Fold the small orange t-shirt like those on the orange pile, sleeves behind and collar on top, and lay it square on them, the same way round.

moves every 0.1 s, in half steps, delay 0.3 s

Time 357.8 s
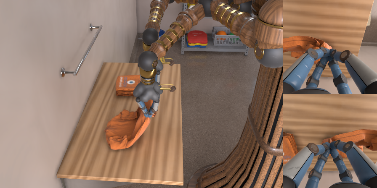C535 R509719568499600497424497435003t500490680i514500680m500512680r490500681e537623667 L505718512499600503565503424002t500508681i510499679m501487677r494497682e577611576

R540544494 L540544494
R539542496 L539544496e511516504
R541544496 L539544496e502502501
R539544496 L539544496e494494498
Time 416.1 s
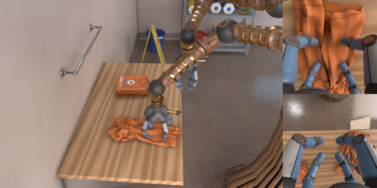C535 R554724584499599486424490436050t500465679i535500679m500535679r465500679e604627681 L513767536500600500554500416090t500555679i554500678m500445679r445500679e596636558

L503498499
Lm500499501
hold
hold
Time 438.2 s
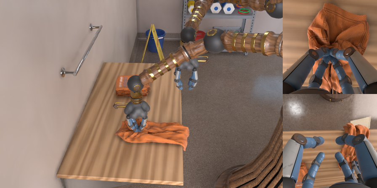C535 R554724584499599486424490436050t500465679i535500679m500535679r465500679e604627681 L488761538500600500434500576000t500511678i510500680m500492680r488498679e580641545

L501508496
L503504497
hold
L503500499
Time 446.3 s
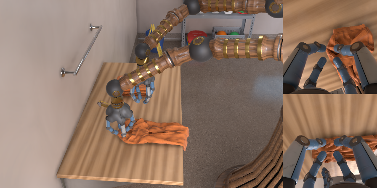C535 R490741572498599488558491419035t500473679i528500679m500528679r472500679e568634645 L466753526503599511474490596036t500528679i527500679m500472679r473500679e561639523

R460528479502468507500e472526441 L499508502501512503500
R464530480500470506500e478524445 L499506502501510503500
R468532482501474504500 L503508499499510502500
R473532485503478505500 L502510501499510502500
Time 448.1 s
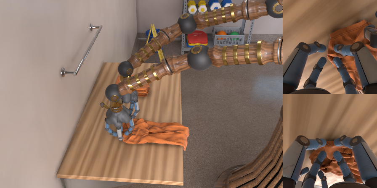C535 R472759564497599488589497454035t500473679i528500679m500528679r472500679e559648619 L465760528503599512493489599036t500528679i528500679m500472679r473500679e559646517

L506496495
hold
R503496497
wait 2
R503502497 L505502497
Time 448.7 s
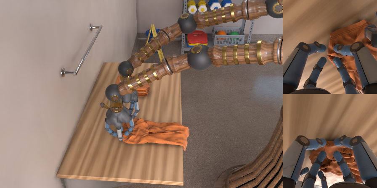C535 R472759564497599488589497454035t500473679i528500679m500528679r472500679e559648620 L465760528503599512493489599036t500528679i528500679m500472679r473500679e559645517

R504512495503500499500 L506512500497500501500
R504520495504500499500 L506520500
R504524495 L506522500
R501522496 L505520497
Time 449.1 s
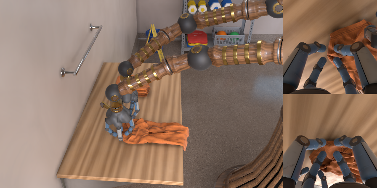C535 R472760564497599488589497454035t500473679i528500679m500528679r472500679e559649618 L465760528503599511493489599036t500528679i528500679m500472679r473500679e559647516

R503520499 L504518499
R503518499 L505508497
R503514497 L506498495
R503508497 L507496498
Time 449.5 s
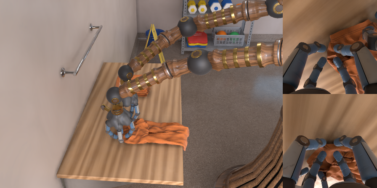C535 R472766564498599490589497454035t500473679i528500679m500528679r472500679e559652615 L466766528503599510493490599036t500528679i527500679m500472679r473500679e559651512

R503506499 L505500497
R503504497
R503500497t500499500i502500502 L504500495
hold
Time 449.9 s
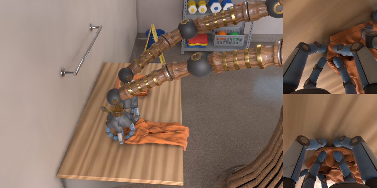C535 R472768564498600490589498454035t500473679i526500678m500527679r472500679e559654614 L466767528503599510493490599036t500528679i527500679m500472679r473500679e559652512

Ri502500502m500501500 L505500497
hold
Ri503499502
Rm501501500 Li500500499
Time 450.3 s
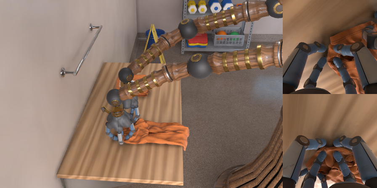C535 R472768564498600491589498454036t500472679i526500678m500527679r472500679e559653614 L465767528503599510493490599036t500528679i527500679m500473679r473500679e558652511

Ri504500502 Lm501499500
Rm501500500
Rm500499500
R503502497497500501500t500505500i497500501m500495500r505500500 L507498498t500494500i496500501m500504501r506500500
R504500495i496500501 L509498499
R504500495496498501500t500505500i496500500m500495500r505500500 L508498500502500501500t500494500i495500500m500504501r506500500
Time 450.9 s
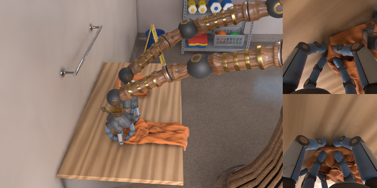C535 R472768564498600491589498454036t500472679i526500678m500528679r472500679e559653614 L465768528503599510493490599035t500528679i527500678m500473678r473500679e558652510

R504500493496498501500t500505500i495500500m500495500r505500500 L508500500t500494500i494500499m500505500r507500499
R504500495495500503500t500505500i496500500m500495500r505500500 L508500500504500501500t500494499i494500499m500505500r507500499
R504500495t500505500i496500501m500495500r506500500 Lt500494499i495500500m500505500r506500499
R504500495496500501500t500505500i496500501m499495500r506500500 L506498500504500499500t500495500i495500500m499504500r506500500
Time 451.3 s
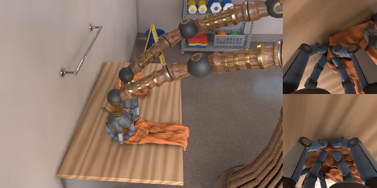C535 R473768563497599489589497455024t500478679i521500678m500522679r478500679e560654615 L466768528503599511493489599022t500520679i522500679m500478679r479500680e559652512

R504500493t500505500i496500501m500495500r506500500 L506498500t500496500i495500500m499504500r505500500
R504500493497500501500t500505500i495501500m500494500r506500499 L507500498503500499500t500495500i494500500m499505500r506500500
R504502493497500501500t500505500i495501500m500494500r507500499 L506500500t500494500i494500500m500505500r502501499
Rt500506500i494501500m500493499r507500499 L506500500502500501500t500494499i493500499m500505500
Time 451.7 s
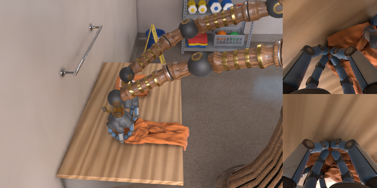C535 R473768563497599486589497455012t500485679i515499679m500517679r484500680e560654616 L467768529503599513493487599010t500514679i516500679m500484679r485499680e559651513

R503502497497500501500t500507500i494501500m500497499r508499499 Lt500498498i492501498m500507499
R504502495t500508498i492501500r508499499 L507502498503500499500i497502498m500507499
Rt500510499i490501500r504499497 Lm500508501
Rt500508498i491501498m502494497r509498496 Lm500508500
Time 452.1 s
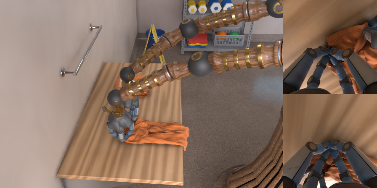C535 R473767563496599485589497455007t500489682i512499681m499515681r487502682e561655617 L467767530503599514494486599005t500513680i513498681m500488680r485499680e559651513

R504506495t500516490i480500488m502480489r524498489 L505500497i495501498m500507499r504500498
R506504495t500525482i467500477m502467479r536499481 Lt500487493i481500490m500515488r516500491
Rt500531478i458500468m502460471r543499472 Lt500478487i469500480m500527478r528500482
Lt500473482i462500472m500535469r536500474
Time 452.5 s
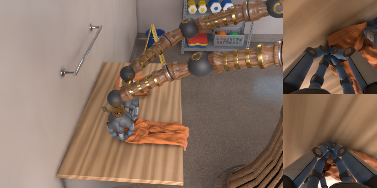C535 R473767562495599485589497455005t500490683i510500683m498515681r491501681e561654618 L467767529504599515493486599001t500515680i515500681m500494682r485500680e559651512

R505502497r541498470 Lm501535471
Li464501473r534501475
hold
hold
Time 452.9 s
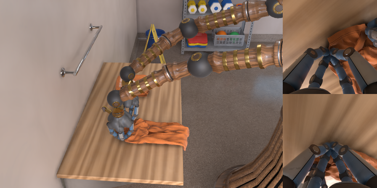C535 R473767562495599484589497455003t500491682i511499683m499513680r493502682e561654618 L467767530504599515493485599000t500512679i512499680m499493680r487499679e559651512

R505498497500502500500 L506492495501498503500
R505492497 L506486495501496503500
R504484499501504503500 L505478497501496504500
R504476499501504503500t500528482i460500472m501464475r538498474 L507472498501496504500
R507472498501504504500t500525485i465500477m501469480r533498479 L509470497500494506500
R508472496501506504500t500527482i462501473m501465476r537498475 L509468497502492507500
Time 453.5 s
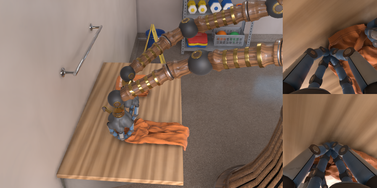C535 R473765562495599485588498453003t500491682i511500683m499513680r493502682e561653620 L467765529502599516492484598000t500512679i512499680m499493680r487499679e561648518

R509472497501506504500t500530480i459501470m501463473r540499472 L509470497502492507500
R510472495500508506500t500531478i457501468m501461471r542499469 L508470496502492507500
R509472497501510511500t500531479r542499470e502480521 L512474495503490509500e512474529
R514474494502510513500 L514472494505488512500
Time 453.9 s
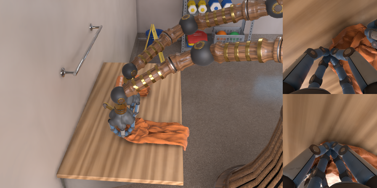C535 R474760562491599485587501450003t500491682i511499683m499513681r493501682e562650625 L468759529496598517487482598000t500512679i512499680m499493680r487499679e565642528

R519474493500512513500 L516472495505488512500
R521474494500512513500 L519474493503488511500
R519476493501512511500 L519476493503488511500
R518478491501510511500 L519480493503490509500
